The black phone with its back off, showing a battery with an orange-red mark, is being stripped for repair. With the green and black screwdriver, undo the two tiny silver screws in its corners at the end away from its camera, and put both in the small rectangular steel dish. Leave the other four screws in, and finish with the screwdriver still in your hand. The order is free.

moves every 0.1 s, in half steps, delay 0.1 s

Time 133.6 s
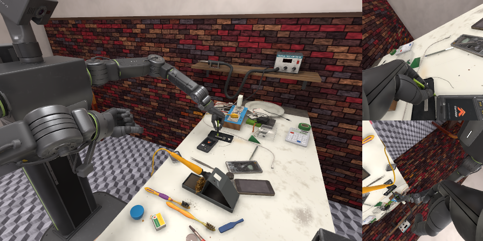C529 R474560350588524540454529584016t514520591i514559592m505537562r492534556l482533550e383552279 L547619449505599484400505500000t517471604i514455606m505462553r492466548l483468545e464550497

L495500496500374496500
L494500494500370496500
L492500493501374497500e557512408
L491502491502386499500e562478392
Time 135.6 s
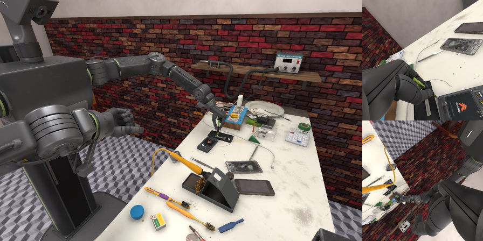C529 R474560350588524540454529584016t514520591i514559592m505537562r492534556l482533550e382552279 L548618448499599484406505535000t517471604i514454606m505462553r492466548l483468545e465547496

L506496494496608497500e537560439
L500498491496604497500
L499498489494586497500
L496500493496554497500
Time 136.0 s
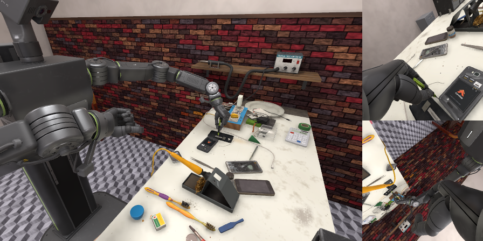C529 R474560350588524540454529584016t514520591i514559592m505537562r492534556l482533550e383553279 L549618448491599486439506579000t517471604i514454606m505462553r492466548l483468545e469556489

L495502496
L495504498
L497504499
L497504499
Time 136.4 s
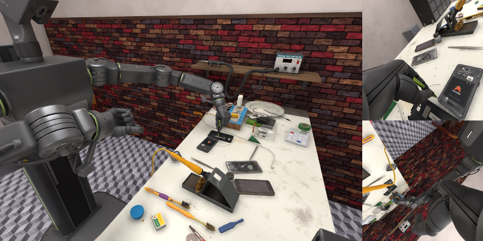C529 R474560350588524540454529584016t514520591i514559592m505537562r492534556l482533550e383553279 L549619448489598486454507588000t517471604i514454606m505462553r492466548l483468545e473559481

hold
hold
hold
hold
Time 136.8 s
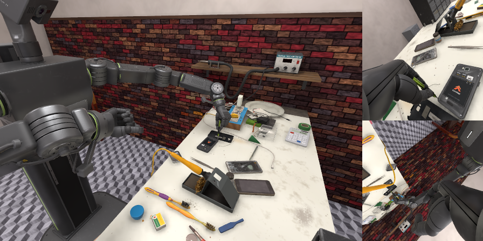C529 R474560350588524540454529584016t514520591i514559592m505537562r492534556l482533550e383553279 L549619447489598486454507588000t517471604i514455606m505462553r492466548l483468545e474560480

hold
L498500501500476500500
L496500502500450500500
L496500505500422500500
L492500507500406500500
